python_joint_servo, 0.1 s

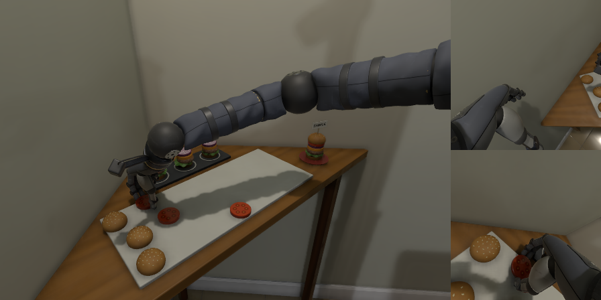R joints 74 20 -90 67 -139 67 -102, 696 -123 26, 1 0 -100, 95 -31 1, 47, tips 15 13 125, 24 75 125, 7 75 126, -10 40 66, -22 39 59. L joints 83 45 -52 101 61 -98 44, 586 229 325, 0 0 -100, -100 0 0, 96, tips 15 12 123, 21 -106 124, 4 -106 125, -13 -107 122, -28 -104 102. Torso joints 752. Camera 292 272 443, 36 -80 -47, -91 -40 -1
right.servo_j([1.287, 0.346, -1.572, 1.169, -2.432, 1.168, -1.788])
right.gripper.move(0.047)
right.move_thumb(0.015, 0.013, 0.125)
right.move_index(0.024, 0.075, 0.125)
right.move_middle(0.007, 0.075, 0.126)
right.move_ring(-0.010, 0.040, 0.066)
right.move_little(-0.022, 0.039, 0.059)
left.servo_j([1.441, 0.779, -0.914, 1.765, 1.064, -1.712, 0.770])
left.gripper.move(0.096)
left.move_thumb(0.015, 0.012, 0.123)
left.move_index(0.021, -0.106, 0.124)
left.move_middle(0.004, -0.106, 0.125)
left.move_ring(-0.013, -0.107, 0.122)
left.move_little(-0.028, -0.104, 0.102)
torso.move(0.752)

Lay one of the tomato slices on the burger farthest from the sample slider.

right.gripper.move(0.046)
right.move_thumb(0.016, 0.016, 0.124)
right.move_middle(0.007, 0.076, 0.125)
right.move_ring(-0.010, 0.040, 0.064)
right.move_little(-0.021, 0.039, 0.058)
